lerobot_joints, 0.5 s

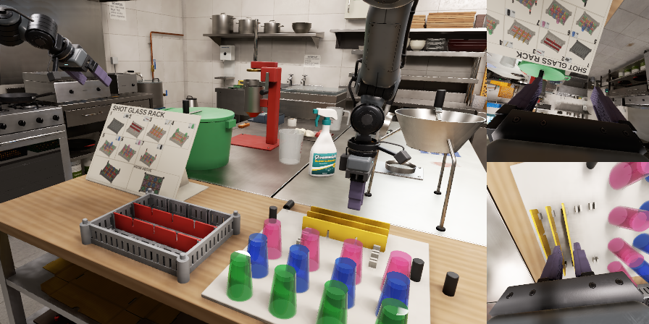R joints 43 65 -81 72 -52 -8 8, 385 -526 973, 0 -1 -100, -100 9 0, 24. L joints -29 56 -2 138 -12 -53 66, 423 309 1216, 77 0 -64, 0 100 0, 94. Torso joints 716. Base. Camera -406 -550 1307, 88 36 -31, 38 -92 3
{"right_j1.pos": 43.4, "right_j2.pos": 64.7, "right_j3.pos": -81.1, "right_j4.pos": 72.1, "right_j5.pos": -51.8, "right_j6.pos": -7.8, "right_j7.pos": 8.2, "right_grip.pos": 26, "left_j1.pos": -28.6, "left_j2.pos": 56.3, "left_j3.pos": -2.2, "left_j4.pos": 137.6, "left_j5.pos": -12.4, "left_j6.pos": -53.1, "left_j7.pos": 66.1, "left_grip.pos": 100, "t1.pos": 715.9, "forward.pos": 0.0, "left.pos": 0.0, "turn_left.pos": 0.0}

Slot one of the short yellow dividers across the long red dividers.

{"right_j1.pos": 41.7, "right_j2.pos": 58.2, "right_j3.pos": -84.9, "right_j4.pos": 65.1, "right_j5.pos": -46.2, "right_j6.pos": -6.6, "right_j7.pos": 7.9, "right_grip.pos": 26, "left_j1.pos": -28.6, "left_j2.pos": 56.2, "left_j3.pos": -2.3, "left_j4.pos": 137.5, "left_j5.pos": -12.2, "left_j6.pos": -53.1, "left_j7.pos": 65.9, "left_grip.pos": 100, "t1.pos": 716.3, "forward.pos": -0.2, "left.pos": 0.1, "turn_left.pos": 0.0}
